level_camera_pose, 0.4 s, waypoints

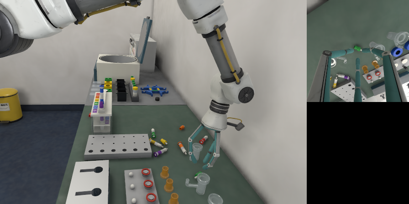R 213 477 570, -11 99 -11, -72 -16 -68, 32, tips 0 -23 200, 19 11 200, -20 11 200. Base. Camera 541, 3 40 91, 100 -8 0
R553619392489599489428484432032t500500500i500500500m500500500 B500500500

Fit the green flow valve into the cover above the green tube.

R554631392489599489429484431032t500501500
